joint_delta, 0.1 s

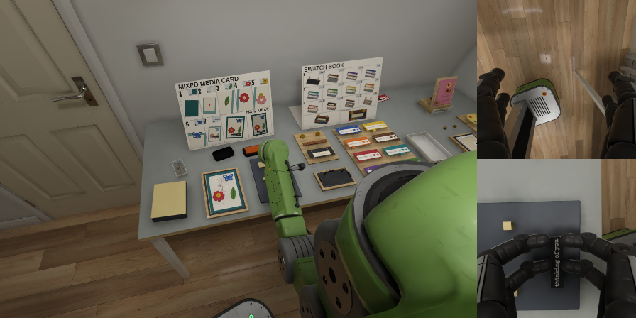R joints 20 -12 44 68 119 123 -49, 428 -408 827, -9 -30 -95, -96 29 0, 11, tips 18 -15 131, 18 12 131, -18 14 131, -18 -14 131. L joints 49 -20 85 51 125 145 -128, 363 511 986, 8 3 -100, 93 -37 6, 126, tips 18 74 147, 18 -74 147, -18 -74 147, -18 74 147. Torso joints 745. Base. Head -27 51. Camera 100 -34 1586, 56 -29 -78, -45 -89 0

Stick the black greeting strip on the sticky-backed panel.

R500500500500500500500497t500501498i500496498m500495497r500504497 B500500500
